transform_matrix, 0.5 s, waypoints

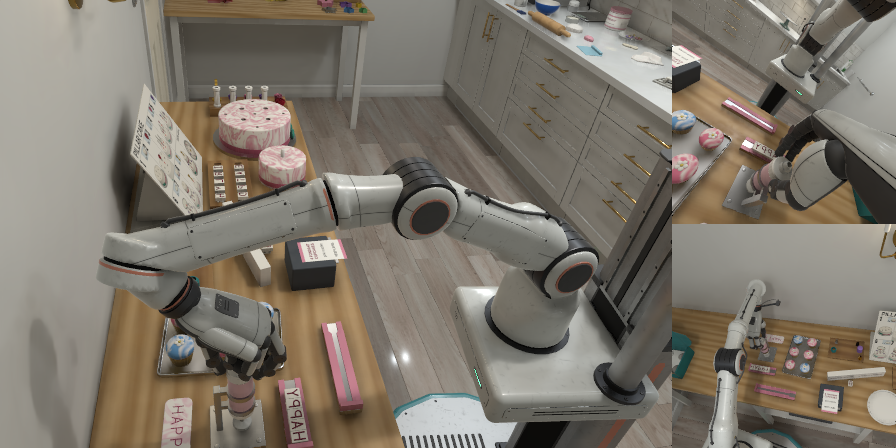R 636 125 982, 0 -1 -100, -100 -2 0, 41, tips 21 34 177, 34 95 178, 8 97 179, -15 61 80, -31 59 72. Base. Camera 579 708 1734, -11 -79 -60, -99 8 8
matrix: 0.021 -1.000 0.002 0.636 -1.000 -0.021 -0.006 0.125 0.006 -0.002 -1.000 0.982; gripper: 0.041; thumb: 0.021 0.034 0.177; index: 0.034 0.095 0.178; middle: 0.008 0.097 0.179; ring: -0.015 0.061 0.080; little: -0.031 0.059 0.072
base: 0.000 0.000 0.000

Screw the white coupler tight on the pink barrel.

matrix: 0.580 -0.815 0.009 0.637 -0.815 -0.580 -0.004 0.126 0.008 -0.005 -1.000 0.981; gripper: 0.058; thumb: 0.021 0.028 0.177; index: 0.034 0.106 0.178; middle: 0.008 0.108 0.178; ring: -0.015 0.059 0.085; little: -0.030 0.057 0.077
